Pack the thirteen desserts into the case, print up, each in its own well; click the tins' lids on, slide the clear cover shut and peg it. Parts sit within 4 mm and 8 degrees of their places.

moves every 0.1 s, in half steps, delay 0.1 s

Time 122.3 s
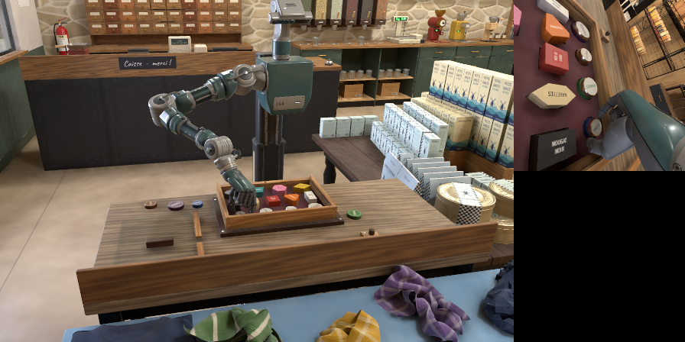C524 R489663537489596475588498453028t515517624i516576625m507544565r490542557l478541552e415601615

R459422517504504500500t500495500i500506500m499500506
R424452529510506497500r500499504l501499504
R402478535510506494500r500500502l500500502
R394490537509506495500t500498500m500500501r500500502
R394496537509506495500l500500501
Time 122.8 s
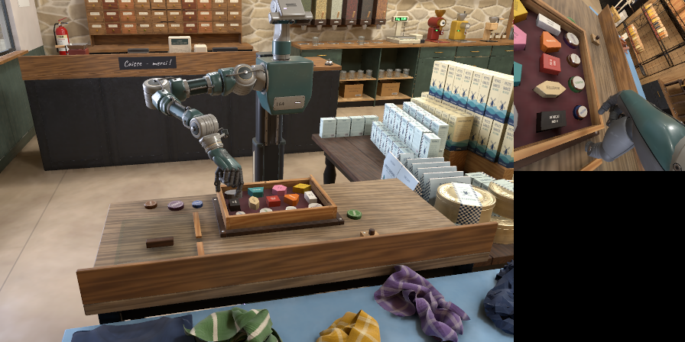C524 R475648542490597480587499450036t515512624i516583625m506544573r490540565l479539559e408585625

R395498539509506495500i499500500
R394500537509506495500m500500501
R394498537509506495500e495458550
R394498537510506494500e494478545
R395498539510506494500
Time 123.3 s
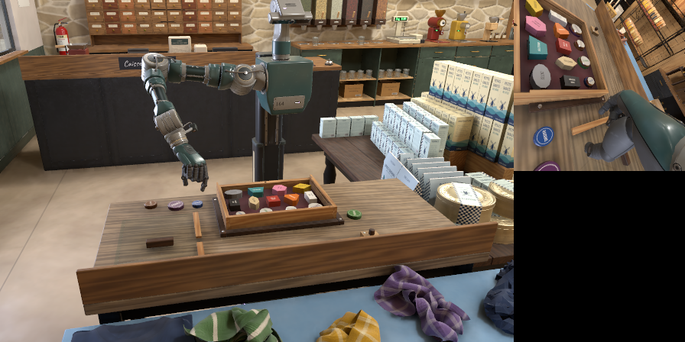C524 R447647552493599488584499445037t515511624i515583625m506543574r490540566l479539560e405567640

R395498539509506495500
R395498539509506495500
R395500539509506495500
R400508536509506495500
R428540527507506496500
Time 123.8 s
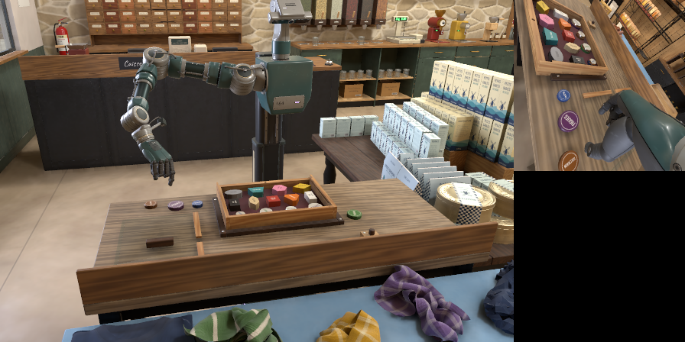C524 R418648562499600496580499441037t515511624i515583625m506543575r490540566l479539560e404564649

R460572515505504497500
R487574505
R499554503
R504528502
hold
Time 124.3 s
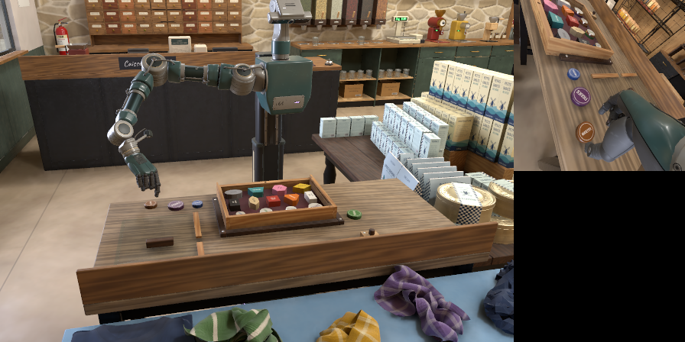C524 R408662565501600499579499438037t515511624i515583625m506543575r490540566l479539560e403570645

hold
hold
R501516502
R501536502499500503500t500503500i501497500
R501546502t500508500i501492500
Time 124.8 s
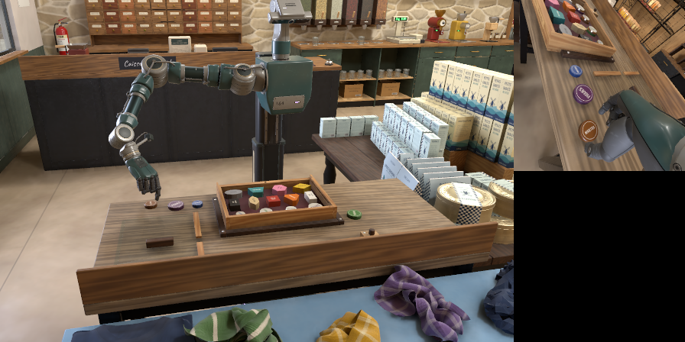C524 R407665566501600499579499438037t515511624i515583625m506543575r490540566l479539560e403571644

R500540500t500512500i500488500
R503524501t500511500i500489500
Rt500504499i500495499m500500499l500500499
Rt501511497i502488497m500500497r500500497l500500498
Rt502520495i503480494l501500497
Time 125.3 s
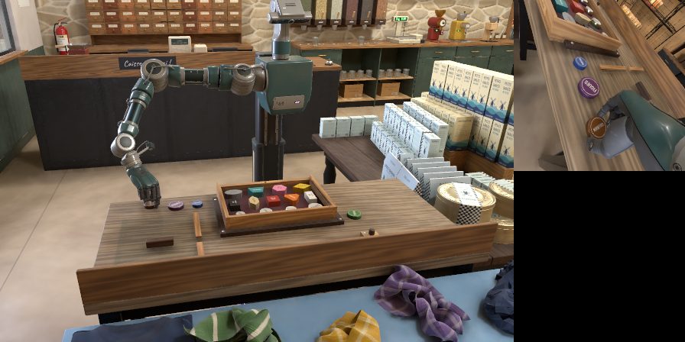C524 R407672565500600499579499438024t515519624i515574625m506543574r490540566l479539559e403574641

Rt502522495i502480495m500500497r500500497
R501498502t502523495i502479495m500500497r500500497l501501497
Rm500500497r500500497
Rt502519496i502482496m500500497l500500498
R501496502t501510498i501489498m500500497r500500497l500500498
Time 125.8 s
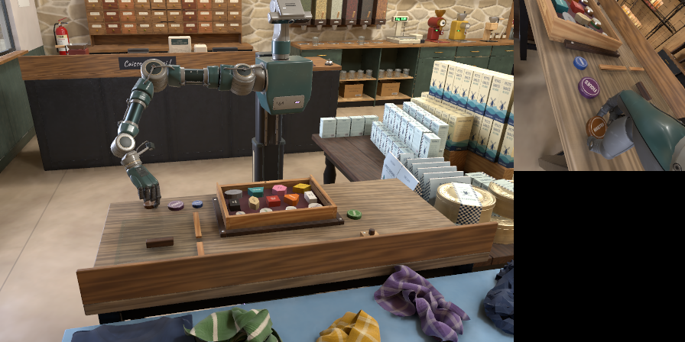C524 R407672565500600499579500438022t515521624i516572625m506544569r490540561l479540555e403574641

R503478501t500509499i500491499m500500497l500500498
R505456501i500490498m500500497r500501497l500501498
R514430501500496500500m500500497l500501498
R530416499500492500500
R562430491500488500500t501510498i501491498m500501498r499501499
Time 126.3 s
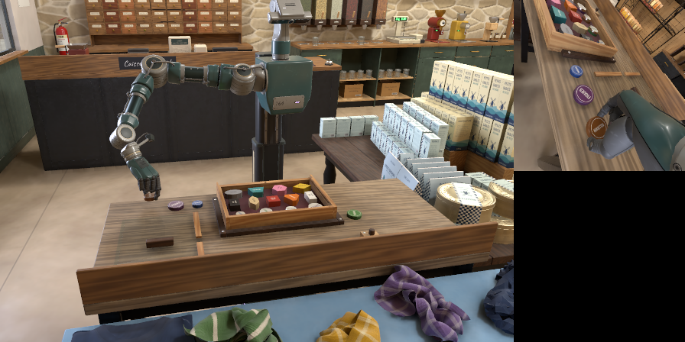C524 R409662565500600499580500440023t515519625i515572625m506544564r490541557l479541552e403571644

R592456487500484500500l500501499
R611482483500482500500t501511498
R613494482500482500500r500501499
R614500481501482497500
R615500483501482497500t501510498r500501499
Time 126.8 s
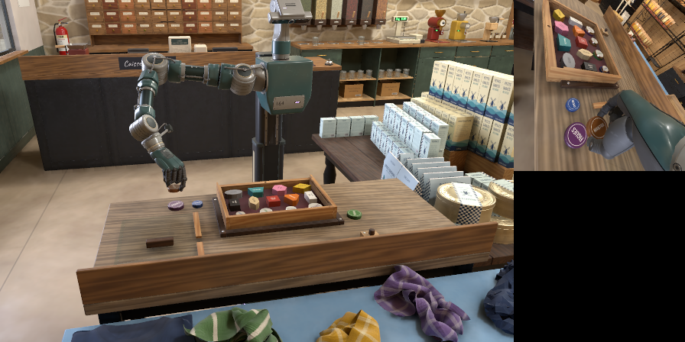C524 R434654561500600499588500452024t515520624i515573625m506545563r490542556l478542551e404569644

R616500484499482498500
R615498483500482500500
R615498483500482500500
R615500483500482500500
R614500484499484498500
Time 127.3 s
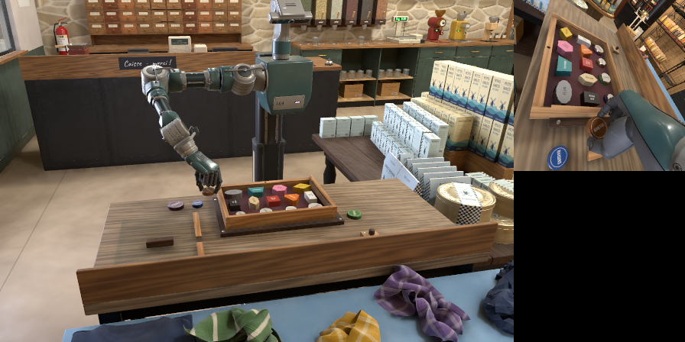C524 R464654556500600499595499467024t515520624i515573625m506545563r490543556l478542551e405578632

R614498484499484498500
R615498485497482499500
R616498484498482501500
R616500484500482500500
R614500484500482500500
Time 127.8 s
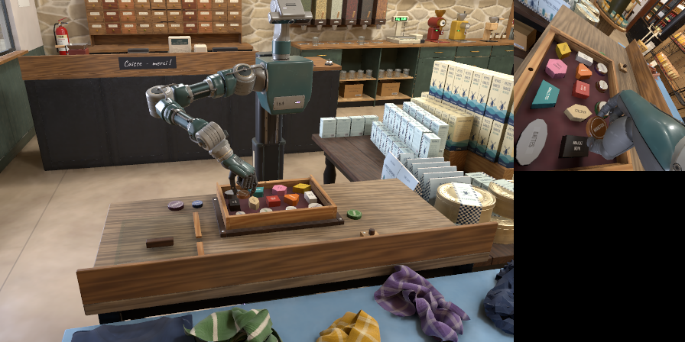C524 R493654551501600499598499483024t515520624i515573625m506545563r490543556l478542551e413593615

R614498484499482498500
R613498486499482498500
R610506486500482500500
R601514486498484501500e580526439
R574524491498488501500t500511498i502489498
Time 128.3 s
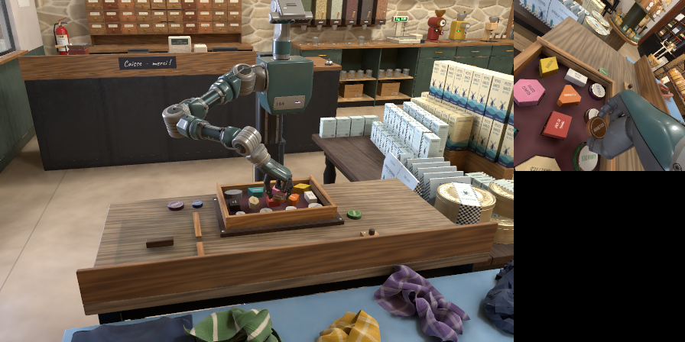C524 R523655547501600500600499499024t515520624i515573625m506545563r490543556l478542551e432606596

R542528496t500513498i502487498
R515520502499498498500t500516497i502484497
Rt501510499i501490499
hold
hold
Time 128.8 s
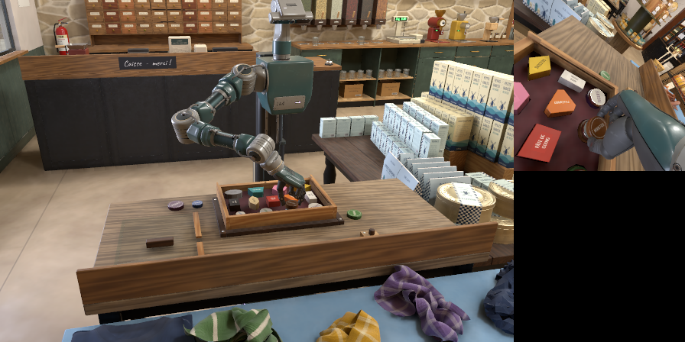C524 R530660546501600499600499504023t514520624i515573625m506545563r490543556l478542551e440609591

R500508504t501510498
R500516507501500502500
R500522507
R503522505
R502514503
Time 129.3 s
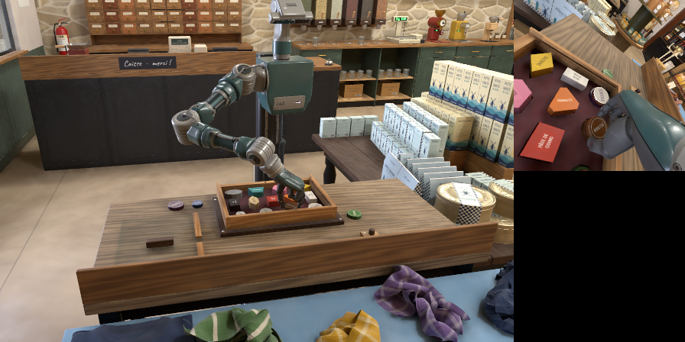C524 R530663546501600500600499503023t515520624i515573626m506545563r490543556l478542551e441610591

R502504503
hold
hold
R501502502t502515497i502485496
R501504502t502518496i502482495
R502508503t502520496i502480495
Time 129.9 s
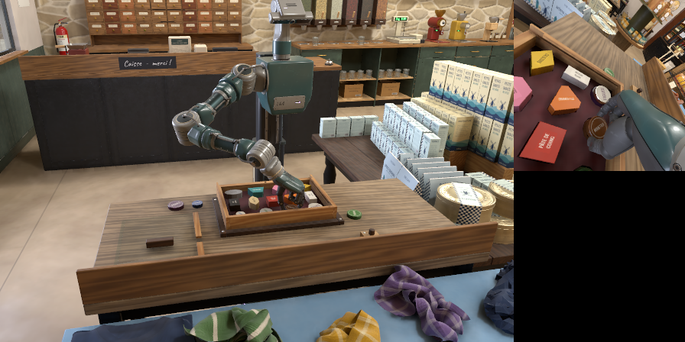C524 R530665546501600500600499504023t515520624i516572625m506545563r490543556l478542551e441611591

R502510503t502525494i502476493
R501512502t503529492i504473492
R499516503t503533489i505469489
R499516503t503536487i506466487
Rt503538485i505463484
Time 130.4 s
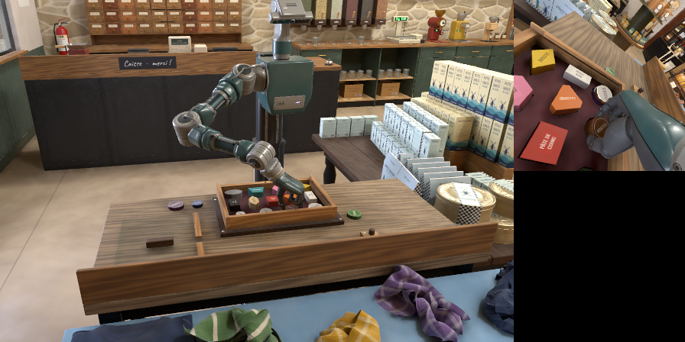C524 R531666547501600500600499504019t517523624i516570625m506545563r490543556l478542551e441612591

R498502497t502539484i506462483
R500494496t501539484
R500486496
R499480498
R500484500
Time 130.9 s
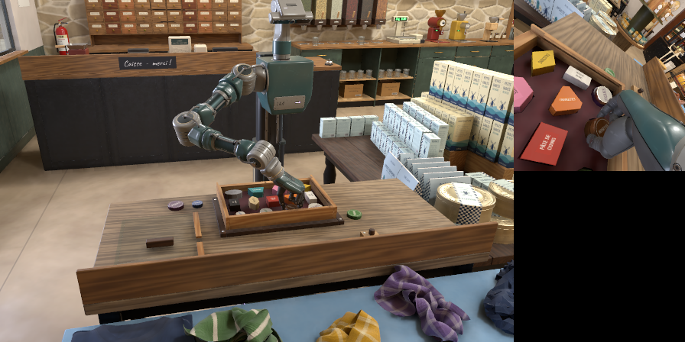C524 R531665546501600500600499504018t517524624i515570625m506545563r490543556l478542551e441612591

hold
Rt502532489i506468488m500501499
Rt501524493i504475492m500501498r500501499l500501499
Rt500517496i503482496
hold
